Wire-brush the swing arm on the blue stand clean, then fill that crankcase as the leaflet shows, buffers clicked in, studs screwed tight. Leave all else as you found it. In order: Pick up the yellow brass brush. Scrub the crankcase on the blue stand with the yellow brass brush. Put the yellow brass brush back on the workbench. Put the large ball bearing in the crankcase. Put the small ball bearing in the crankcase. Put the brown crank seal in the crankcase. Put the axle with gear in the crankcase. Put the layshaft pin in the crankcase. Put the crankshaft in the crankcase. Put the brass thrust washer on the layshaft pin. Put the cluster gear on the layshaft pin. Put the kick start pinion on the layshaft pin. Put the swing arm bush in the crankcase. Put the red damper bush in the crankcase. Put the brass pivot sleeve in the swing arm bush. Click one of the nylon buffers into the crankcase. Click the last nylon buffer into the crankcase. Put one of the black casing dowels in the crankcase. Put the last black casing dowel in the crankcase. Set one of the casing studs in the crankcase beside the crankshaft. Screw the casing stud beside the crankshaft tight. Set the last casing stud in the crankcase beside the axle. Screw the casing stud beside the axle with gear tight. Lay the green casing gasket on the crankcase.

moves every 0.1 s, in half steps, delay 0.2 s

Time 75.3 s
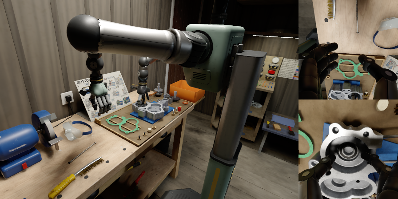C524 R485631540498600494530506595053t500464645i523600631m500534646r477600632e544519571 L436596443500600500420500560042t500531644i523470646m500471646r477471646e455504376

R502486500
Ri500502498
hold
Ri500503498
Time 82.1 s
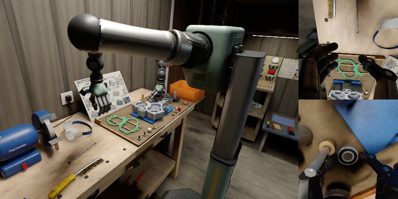C524 R523646595499600499406499466042t500469645i523599632m500529646r477599632e588537590 L436596444500600500420500560042t500531644i523470646m500471646r477471646e455503376

R502474498i500493505r500493505
R502464498t500509498i500493504m500487497r500493505
R502454498t500507499i500493504m500492498
R500434500t500506499i500493504m500494499r500495503
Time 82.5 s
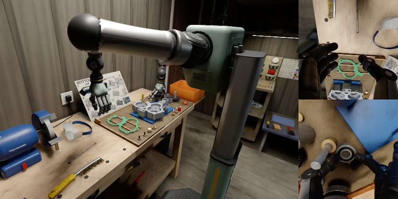C524 R523643595499600499406499466025t500476643i523592638m500519644r477592638e589536591 L436596444500600500420500560042t500531644i523470646m500471646r477471646e455503376

R502422498500498500500t500497502i500515489m500505503r500513490
R500446496t500499502m500504504r500514489
R502480496t500501502m500501503
hold
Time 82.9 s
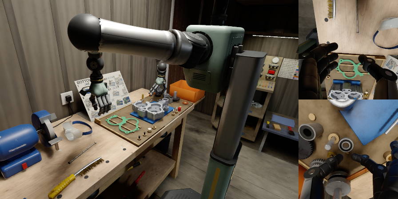C524 R523629595498600500406498465019t500479643i523593637m500515645r477594637e592530592 L436596444500600500420500560042t500531644i523470646m500471646r477471646e455503376

Rt500504500m500495500
Rt500504500m500495500
Rt500504500m500495500
Rt500504500m500495500
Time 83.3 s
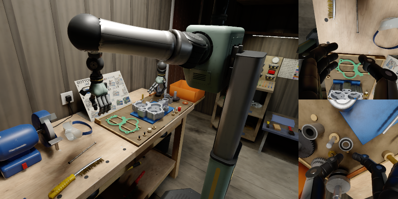C524 R522628595499600499406499465015t500481645i523603629m500514647r477600631e592529593 L436596444500600500420500560042t500531644i523470646m500471646r477471646e455503376

Rt500499500m500504500r500503497
R502496500t500494500m500509500
R502494502t500490500m500513500
R500494502t500489500m500513500
